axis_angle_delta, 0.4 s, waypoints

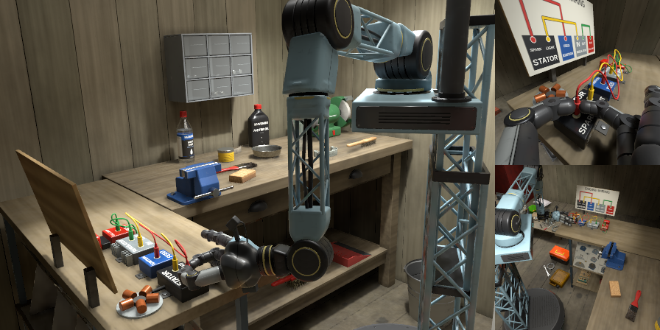R 472 624 58, 98 6 -20, 5 -100 -2, 4, tips 0 -15 156, 30 118 162, 0 12 158, -30 114 166. Base. Camera 32 1384 510, 34 -91 -25, -94 -34 -4

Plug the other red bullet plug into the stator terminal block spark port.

position: 0.0 0.1 -0.6; gripper: 0.0; thumb: 0.0 1.7 -1.0; index: 0.0 -1.2 0.8; middle: 0.0 -2.7 -1.7; ring: 0.0 -0.5 0.3
base: 0.0 0.0 0.0
